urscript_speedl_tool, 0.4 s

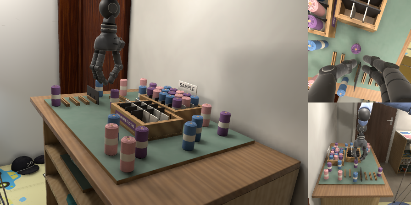R -169 209 1008, 0 100 -1, -70 -1 -71, 14, tips 0 -19 177, 15 18 178, -15 17 178. Base. Camera 339, 2 28 96, 100 -8 0

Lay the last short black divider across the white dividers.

speedl(in_tool([-0.127, 0.020, 0.034, 0.02, 0.01, 0.36]), a=5)
rq_move(231)
set_thumb([0.000, 0.000, 0.000])
set_index([0.000, 0.000, 0.000])
set_middle([0.000, 0.000, 0.000])
set_base([0.000, 0.000, 0.000])
